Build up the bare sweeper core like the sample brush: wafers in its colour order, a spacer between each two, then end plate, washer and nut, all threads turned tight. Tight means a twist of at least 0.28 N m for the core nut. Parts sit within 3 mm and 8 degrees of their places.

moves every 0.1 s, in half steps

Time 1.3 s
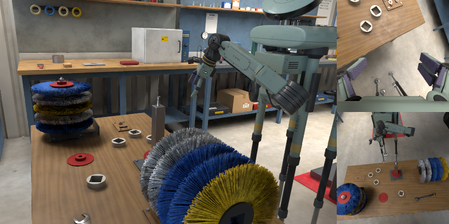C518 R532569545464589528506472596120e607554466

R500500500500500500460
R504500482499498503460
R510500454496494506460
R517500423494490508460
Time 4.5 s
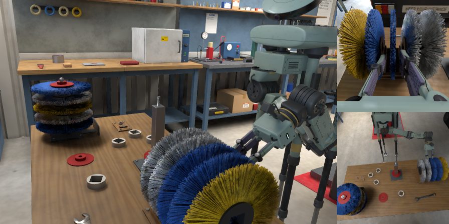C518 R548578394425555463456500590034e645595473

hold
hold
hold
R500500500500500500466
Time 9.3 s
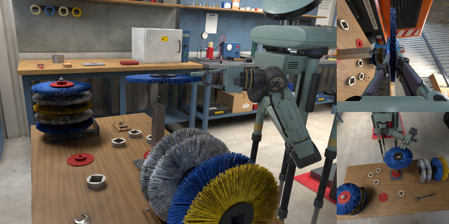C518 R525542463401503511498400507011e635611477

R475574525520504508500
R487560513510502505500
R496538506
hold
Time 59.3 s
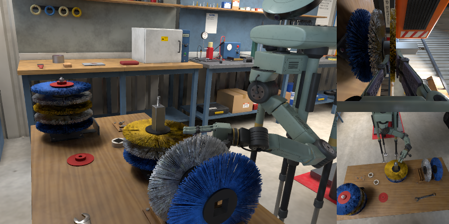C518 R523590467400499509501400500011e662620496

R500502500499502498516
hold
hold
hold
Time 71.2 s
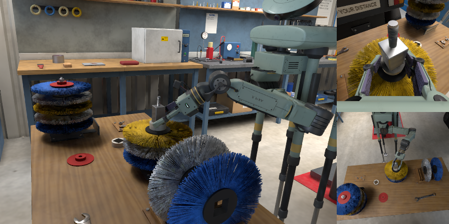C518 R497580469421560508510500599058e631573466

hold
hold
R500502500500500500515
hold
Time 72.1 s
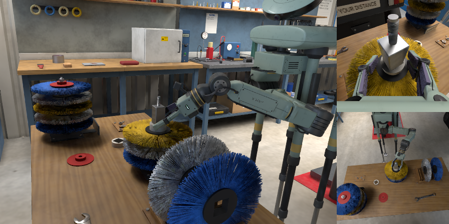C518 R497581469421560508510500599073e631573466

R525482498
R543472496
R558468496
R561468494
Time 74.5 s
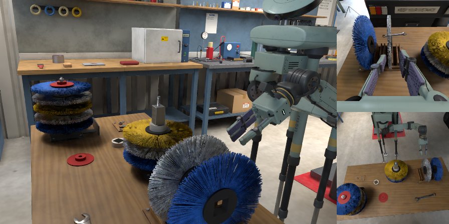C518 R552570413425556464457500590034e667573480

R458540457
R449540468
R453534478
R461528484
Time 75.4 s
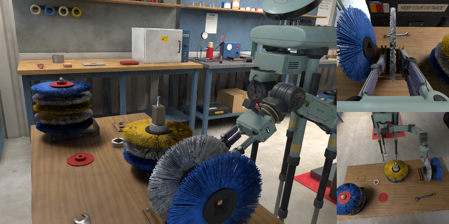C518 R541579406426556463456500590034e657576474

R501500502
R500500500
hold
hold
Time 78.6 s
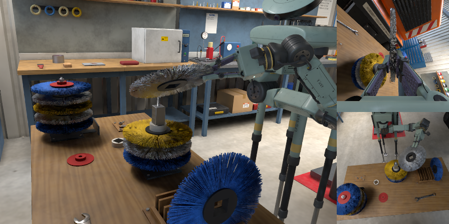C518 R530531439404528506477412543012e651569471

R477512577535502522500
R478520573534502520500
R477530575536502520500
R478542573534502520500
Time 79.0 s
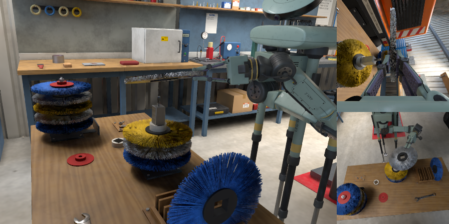C518 R526536455401512511490402519012e655580474

R479562564531502517500
R487572549523502513500
R491568530514502510500
R496554514506500506500
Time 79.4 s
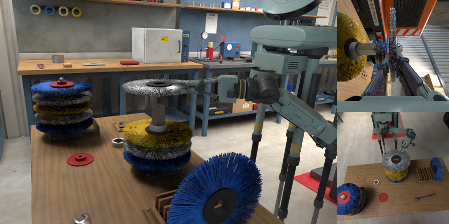C518 R522549465401501513499400501012e658595479

R499528503
hold
hold
hold
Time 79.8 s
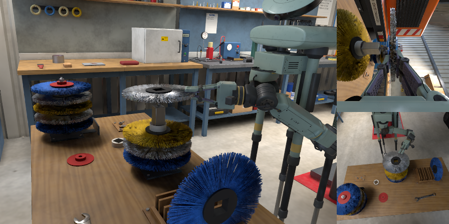C518 R522553466401502513498400501012e659597480

R500498500502500506500
hold
hold
hold
hold
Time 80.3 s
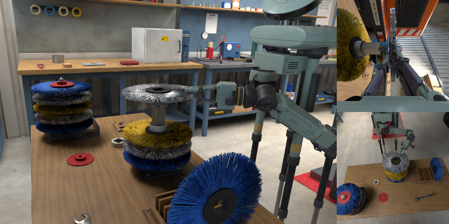C518 R522553466401501513499400500012e658597480

hold
R503518501
R503540501
R501550502
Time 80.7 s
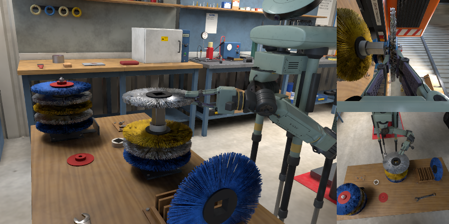C518 R522559466401501513499400500012e659601482

R499546503
R501550502
R502558499
R500566500
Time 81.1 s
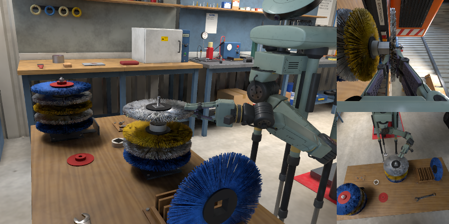C518 R522570466401500513500400500012e659609486

R500564500
R501552502
R501534502
R500514500
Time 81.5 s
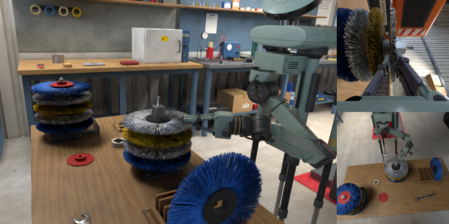C518 R522579466401499513501400500012e658618491

hold
hold
hold
R500498500501500502500
hold
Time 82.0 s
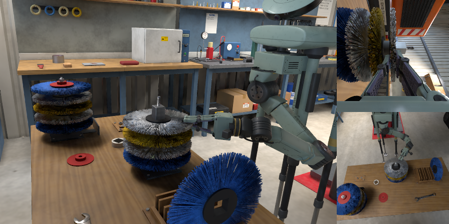C518 R522580466401498513502400500012e658620492

R500498500
hold
hold
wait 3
R500500500500500500516
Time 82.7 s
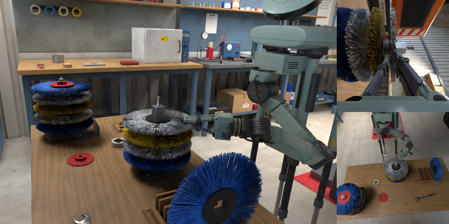C518 R522580466401498513502400500012e658619492

hold
hold
hold
hold
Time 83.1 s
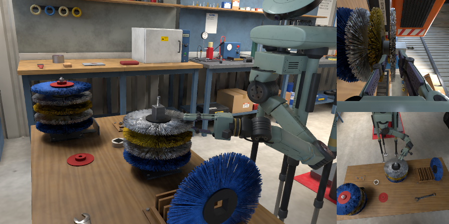C518 R522580466401498513502400500028e658619492

hold
R506500500499500498500
R528502497499500496500
R553500493499500496500
R569486492
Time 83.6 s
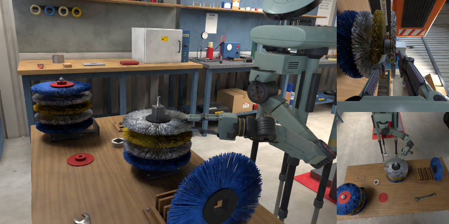C518 R528580465401500513500400500028e661619495

R569472492
R547454495
R525448498
R509462501
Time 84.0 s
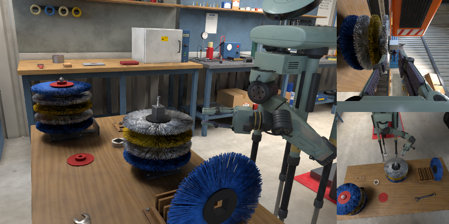C518 R538572464401500513500400500028e667616496

hold
R500498500
hold
R501496502500500500540
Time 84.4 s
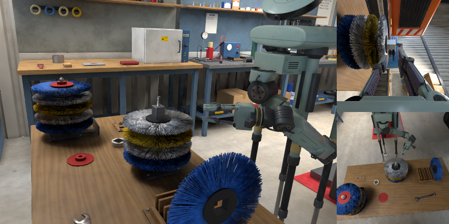C518 R539570464401500513500400500028e667615496

R499476515494500496540
R498454532487500492540
R492432551479500488540
R485422562474500485535
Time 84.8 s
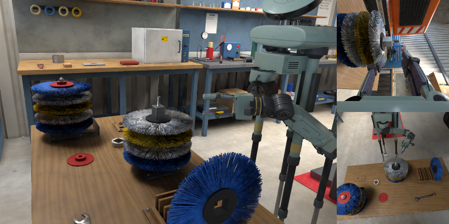C518 R538562470401506512495400508050e670604492

R470420567472500484500
R456426570469500483500
R439438569469502483500
R428452562470502485500
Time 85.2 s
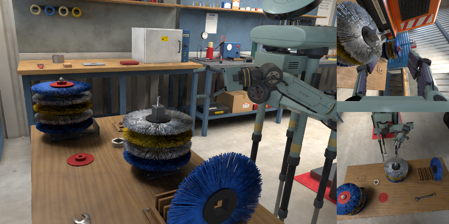C518 R529547484403521510483406530076e670574482

R415464556472500484500e438354466
R406474552472500486500e422354475
R402488547473500488500e411366485
R400496542475500487500e399386489
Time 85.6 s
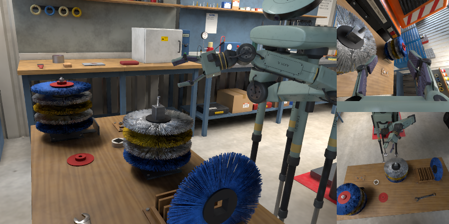C518 R511541495406533505473416548076e655544477

R396500541475500487500e376432476
R396506537475498487500e360478466
R398516534474498485500e348506466
R400526535473498484500e347512477
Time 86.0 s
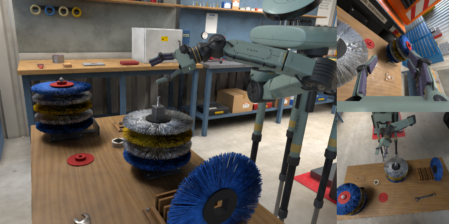C518 R490542504410543498466430562076e627535472

R402542535472500484500e351518488
R410560532469500483500e367508504
R425578527469498483500e383516509
R437590525467498484500e395522514
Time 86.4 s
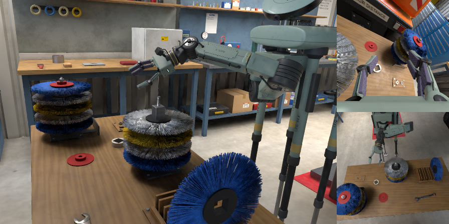C518 R471553511415551488459449575076e599537472

R449604519469498483500
R462610513471500482500
R475614508473500484500
R484618508473500484500
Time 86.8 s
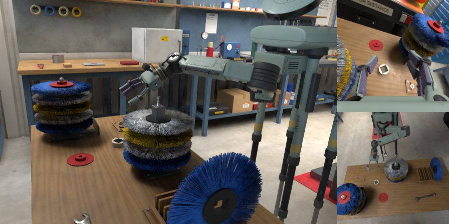C518 R463573515421557477454470584076e584540476

R487620506476500485500
R489616506476500485500e447522518
R489610506477500487500e444522523
R492596507479500488500e450524521
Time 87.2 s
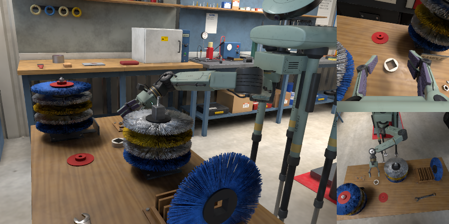C518 R460597516427559466452490587076e573545479

R494578506484500490500e458526518
R495552504489498493500
R499526503
hold
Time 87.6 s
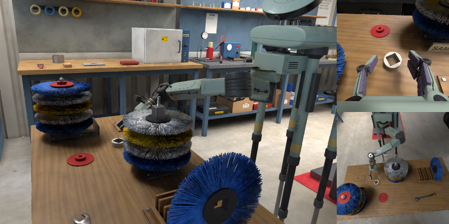C518 R459609517430560461451500587076e566549482

R500502500
hold
hold
hold
hold
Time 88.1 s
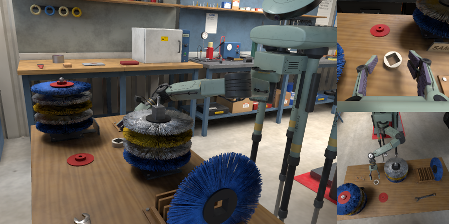C518 R459609517430560461451500587076e566549482

R487512494
R475526487
R472536484
R479536488
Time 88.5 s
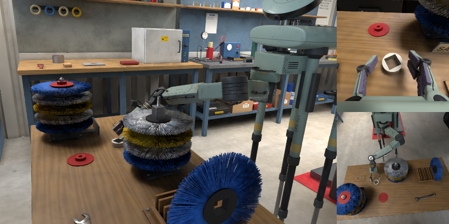C518 R454614515430560461451500587076e564552483

R489534491
R494528496
R497516499500502500500
hold
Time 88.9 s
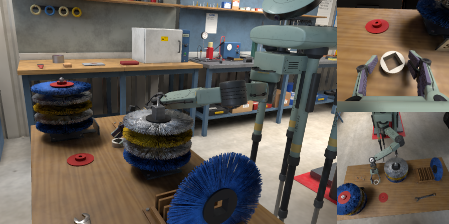C518 R453619514430560461452500588076e563556483

hold
hold
R500500500500500500460
R500500500500500500460
R500500500500500500460
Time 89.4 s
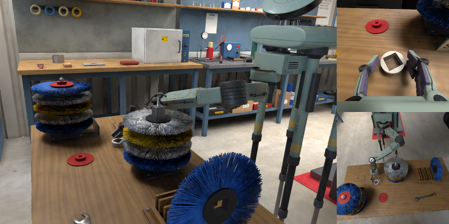C518 R453619514430560461452500588067e563556483

R500500500500500500460
R500500500500500500460
R500500500500500500490
R500500500500500500490
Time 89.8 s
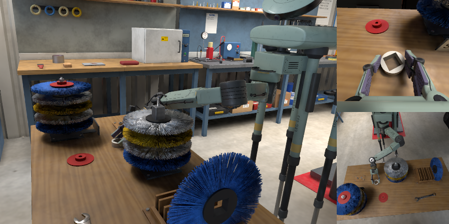C518 R453619514430560461452500588058e563556483

R500500500500500500490
hold
hold
R500496500
